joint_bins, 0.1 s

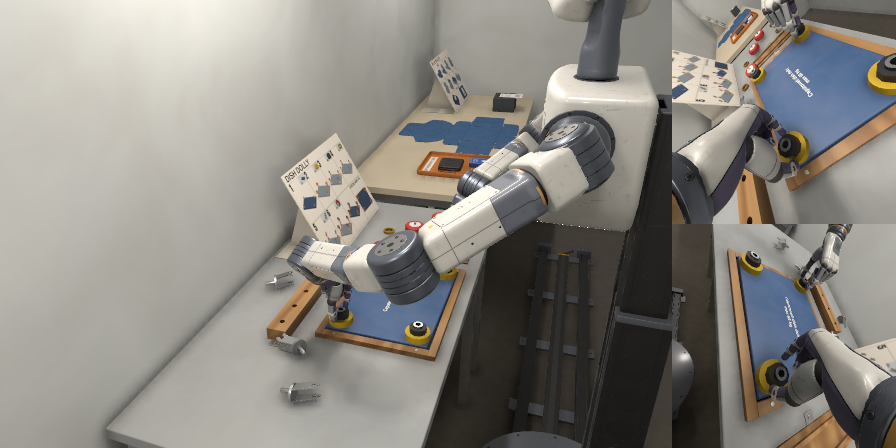R joints 24 57 -69 126 29 -44 20, 348 -128 56, 1 0 -100, 61 79 0, 29, tips 15 16 125, 15 76 125, 7 43 74, -10 40 66, -22 39 60. L joints 59 39 -83 73 108 -56 -76, 537 160 54, 0 1 -100, 9 100 1, 29, tips 15 -16 124, 15 -77 125, 6 -43 74, -10 -40 66, -22 -39 60. Torso joints 802. Base. Camera 88 1218 847, 35 -83 -44, -93 -37 -4

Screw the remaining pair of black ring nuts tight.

128 128 128 128 128 128 128 74 128 129 127 128 128 128 128 128 128 128 128 128 128 128 128 127 133 125 137 113 144 163 76 128 128 128 128 128 128 128 128 128 128 128 128 128 128 128 128 128 128 128
